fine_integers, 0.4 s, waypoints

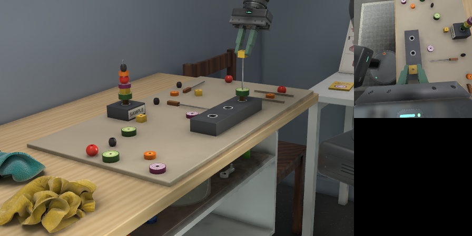R 484 63 194, -15 48 -87, 95 30 0, 21. Base. Camera -524 1080 461, 75 -58 -31, -62 -79 -3
48425,6307,19446,-15871,-21714,-4284,2110,0,0,0

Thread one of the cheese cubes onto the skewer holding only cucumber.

48425,6307,14446,-15787,-21744,-4232,2043,3,-26,0
